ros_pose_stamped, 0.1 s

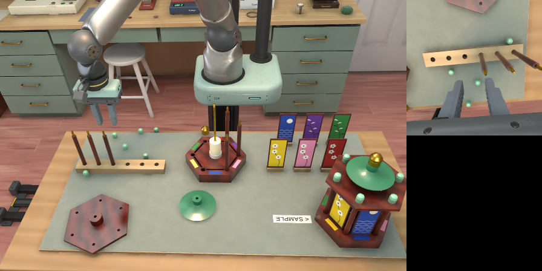R 455 -318 205, 0 0 -100, -1 -100 0, 30. Camera 1188 8 820, -74 -6 -67, -5 100 -4
pose: {position: {x: 0.4551, y: -0.3176, z: 0.2053}, orientation: {x: -1.000, y: 0.005, z: 0.001, w: 0.001}}
gripper: {position: 0.0301}

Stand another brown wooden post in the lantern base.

pose: {position: {x: 0.4584, y: -0.3341, z: 0.1941}, orientation: {x: -1.000, y: 0.000, z: -0.002, w: 0.000}}
